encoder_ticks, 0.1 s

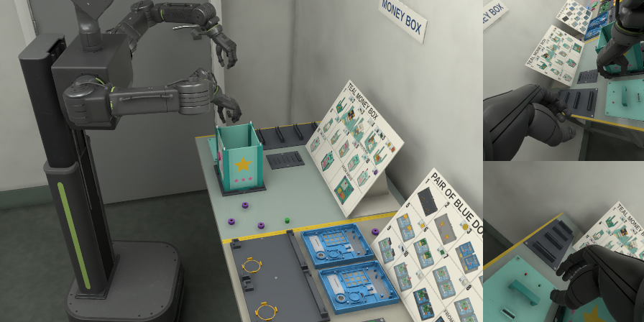R joints 93 -1 -107 99 51 -73 96, 451 143 131, 0 0 -100, 96 27 0, 22, tips 12 22 105, 20 56 106, 5 57 105, -9 34 56, -18 33 50. L joints 135 91 -124 124 92 -62 6, 431 328 262, 0 0 -100, -88 48 0, 15, tips 13 -25 104, 20 -53 105, 5 -53 105, -8 -34 55, -18 -33 50. Torso joints 731. Base. Camera 594 -1472 1092, -5 82 -58, 100 5 -2
3103,2037,833,3173,2632,1221,3135,22,12,22,105,20,56,106,5,57,105,-9,34,56,-18,33,50,3583,3083,635,3459,3093,1340,2115,15,13,-25,104,20,-53,105,5,-53,105,-8,-34,55,-18,-33,50,731,0,0,2048

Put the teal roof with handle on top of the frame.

2996,2028,822,3129,2532,1221,3136,22,13,22,104,20,56,106,5,57,105,-9,34,56,-18,33,50,3578,3087,632,3460,3087,1342,2110,15,13,-25,104,20,-53,105,5,-53,105,-8,-34,54,-18,-33,49,732,0,0,2048
